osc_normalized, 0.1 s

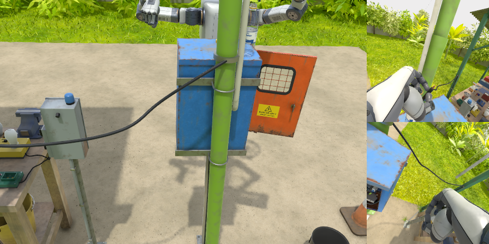R 300 -388 1552, 0 0 -100, 97 -26 0, 0, tips 18 36 106, 20 49 107, 7 44 66, -10 42 59, -21 41 54. L 486 32 1785, -4 -82 -57, -95 20 -22, 0, tips 18 -33 106, 19 -53 108, 6 -43 68, -10 -42 60, -21 -41 54. Camera 1777 -324 2029, -82 5 -57, 4 100 3

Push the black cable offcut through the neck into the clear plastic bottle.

[0.000, 0.000, 0.000, 0.000, 0.000, 0.000, 0.99, 0.000, 0.006, -0.005, 0.000, -0.006, -0.005, 0.000, -0.006, -0.003, -0.006, 0.000, -0.002, -0.001, 0.000, -0.009, 0.080, -0.012, 0.036, -0.074, 0.059, 0.057, 1.00, 0.000, 0.000, 0.000, 0.000, 0.000, 0.000, 0.000, 0.000, 0.000, 0.000, 0.000, 0.000, 0.000, 0.000, 0.000]
